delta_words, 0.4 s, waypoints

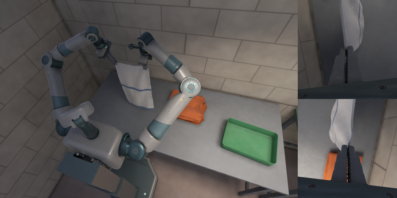R -99 748 796, -12 96 24, 31 -20 93, 3. L -319 748 869, 24 96 12, -31 19 -93, 3. Base. Camera 1342, -8 81 58, 100 10 0

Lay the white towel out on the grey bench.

R right 52 down 31 away 157 tipaway 8 tipright 3 close 1 L right 52 down 32 away 156 tipaway 8 tipright 2 close 3 B500500500
